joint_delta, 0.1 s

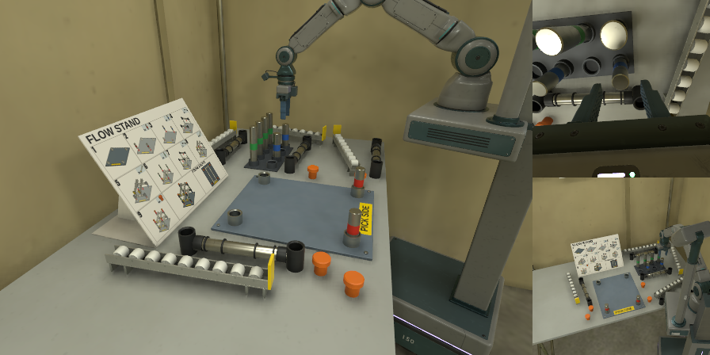R joints -19 54 2 78 -2 48 1, 638 214 903, 0 0 -100, 36 -93 0, 50. Torso joints 590. Base. Camera -102 1253 1227, 57 -70 -43, -78 -63 0

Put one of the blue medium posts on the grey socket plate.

R499502500505500493501500
